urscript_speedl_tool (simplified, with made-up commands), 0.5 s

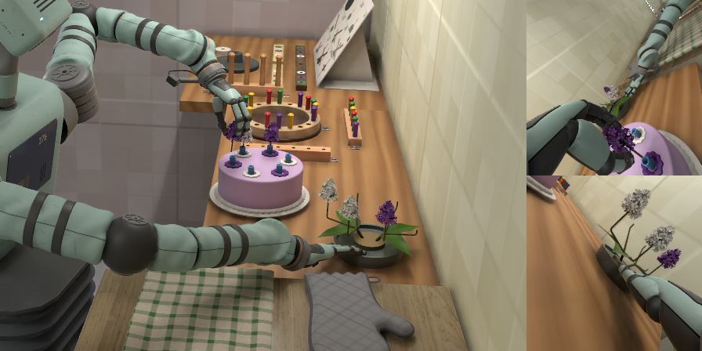R 160 876 1460, 30 93 19, 79 -36 50, 25, tips 47 87 62, 23 122 80, 4 128 86. L -37 693 1766, 17 97 -18, -71 25 66, 33, tips 13 -17 104, 20 -63 105, 5 -62 105. Base. Camera 857, 2 41 91, 100 -4 0

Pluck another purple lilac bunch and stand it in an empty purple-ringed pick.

right: speedl(in_tool([0.000, 0.000, 0.000, 0.00, 0.00, 0.00]), a=5)
right: rq_move(185)
right: set_thumb([0.000, 0.000, 0.000])
right: set_index([0.000, -0.001, 0.002])
right: set_middle([0.000, 0.000, 0.000])
left: speedl(in_tool([-0.004, -0.003, 0.002, 0.00, 0.00, 0.00]), a=5)
left: rq_move(199)
left: set_thumb([0.000, 0.000, 0.000])
left: set_index([0.000, 0.000, 0.000])
left: set_middle([0.000, 0.000, 0.000])
set_base([0.000, 0.000, 0.000])
